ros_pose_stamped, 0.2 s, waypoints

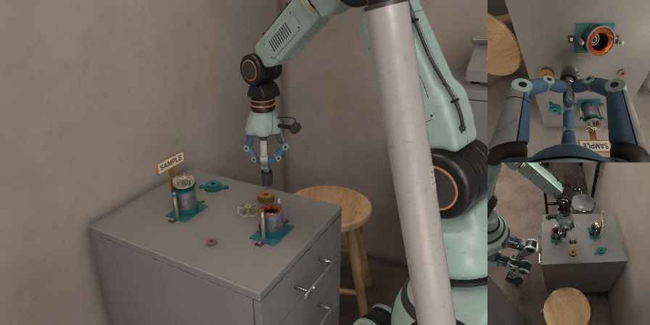R 452 -21 148, 0 0 -100, 33 94 0, 7, tips 0 -12 132, 11 7 133, -8 5 132. Base. Camera -290 747 624, 67 -63 -40, -70 -71 -6
pose: {position: {x: 0.4522, y: -0.0214, z: 0.1479}, orientation: {x: 0.169, y: 0.986, z: -0.001, w: 0.001}}
gripper: {position: 0.0066}
thumb: {thumb_x: 0.0000, thumb_y: -0.0120, thumb_z: 0.1323}
index: {index_x: 0.0106, index_y: 0.0067, index_z: 0.1328}
middle: {middle_x: -0.0080, middle_y: 0.0046, middle_z: 0.1318}
base: {forward: 0.0000, left: 0.0000, turn_left: 0.000}

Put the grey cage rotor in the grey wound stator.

pose: {position: {x: 0.4156, y: 0.0113, z: 0.1659}, orientation: {x: 0.164, y: 0.986, z: 0.002, w: -0.003}}
gripper: {position: 0.0000}
thumb: {thumb_x: 0.0000, thumb_y: -0.0041, thumb_z: 0.1274}
index: {index_x: -0.0002, index_y: -0.0003, index_z: 0.1238}
middle: {middle_x: 0.0010, middle_y: -0.0003, middle_z: 0.1248}
base: {forward: 0.0001, left: 0.0000, turn_left: 0.000}
